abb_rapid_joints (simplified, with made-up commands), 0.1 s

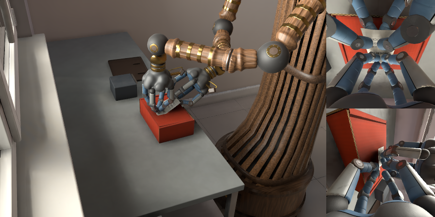R joints 44 15 -103 101 -42 -70 117, 648 65 901, 88 -2 -47, 30 -74 60, 16, tips 0 -17 175, 19 0 178, -1 19 177, -12 -5 174. L joints 26 50 -77 79 48 -92 2, 725 75 884, 2 0 -100, -71 70 -1, 11, tips 0 16 177, 15 1 177, 0 -15 177, -16 0 177. Torso joints 481. Base. Camera 1188 1170 1675, -34 -76 -56, -91 41 0
T_ROB_R: MoveAbsJ [43.7,15.3,-102.6,100.9,-41.6,-70.1,117.1], v10, fine, tool0;
T_ROB_R: g_MoveTo 16.4;
T_ROB_R: Set_thumb [0.0,-17.2,175.3];
T_ROB_R: Set_index [18.7,-0.3,177.8];
T_ROB_R: Set_middle [-0.6,18.9,177.5];
T_ROB_R: Set_ring [-11.7,-4.7,174.4];
T_ROB_L: MoveAbsJ [25.8,50.1,-76.9,78.6,47.7,-91.6,2.4], v10, fine, tool0;
T_ROB_L: g_MoveTo 11.0;
T_ROB_L: Set_thumb [0.0,15.7,177.0];
T_ROB_L: Set_index [15.4,0.6,177.3];
T_ROB_L: Set_middle [0.1,-14.9,177.0];
T_ROB_L: Set_ring [-15.6,0.4,176.9];
Set_torso [480.5];
Set_base [0.0,0.0,0.0];

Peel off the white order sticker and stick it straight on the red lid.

T_ROB_R: MoveAbsJ [43.4,15.6,-102.4,100.9,-41.4,-70.3,116.2], v20, fine, tool0;
T_ROB_R: g_MoveTo 31.3;
T_ROB_R: Set_thumb [0.0,-26.1,179.3];
T_ROB_R: Set_index [24.7,-0.3,178.8];
T_ROB_R: Set_middle [-0.4,25.2,178.9];
T_ROB_R: Set_ring [-31.7,1.4,179.4];
T_ROB_L: MoveAbsJ [25.8,50.0,-76.9,78.3,47.6,-91.4,2.3], v20, fine, tool0;
T_ROB_L: g_MoveTo 21.5;
T_ROB_L: Set_thumb [0.0,19.9,179.6];
T_ROB_L: Set_index [20.7,-0.4,179.8];
T_ROB_L: Set_middle [0.1,-20.9,180.0];
T_ROB_L: Set_ring [-19.6,-0.6,179.6];
